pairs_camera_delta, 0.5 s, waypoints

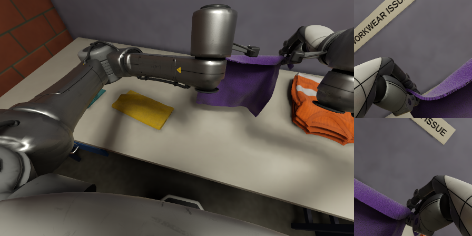R 334 -179 455, 9 18 98, 19 -97 16, 0, tips 18 46 133, 28 61 135, 6 61 135, -11 55 131. L 118 -217 481, 9 18 98, -19 97 -16, 0, tips 19 -50 132, 23 -63 137, 5 -58 134, -11 -54 131. Base. Head 12 55. Camera 1434, 0 -57 -82

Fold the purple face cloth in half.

R: position x=+0 y=+0 z=+0 thumb thumb_x=+3 thumb_y=+28 thumb_z=-13 index index_x=-6 index_y=-18 index_z=-8 middle middle_x=-1 middle_y=-10 middle_z=-4 ring ring_x=+0 ring_y=+0 ring_z=+0 | L: position x=+0 y=+0 z=+0 thumb thumb_x=+3 thumb_y=-25 thumb_z=-14 index index_x=-1 index_y=+24 index_z=-11 middle middle_x=+0 middle_y=+8 middle_z=-4 ring ring_x=+0 ring_y=+0 ring_z=+0 | base forward=+0 left=+0 turn_left=+0.0 | head pan=-0.1 tilt=+0.0
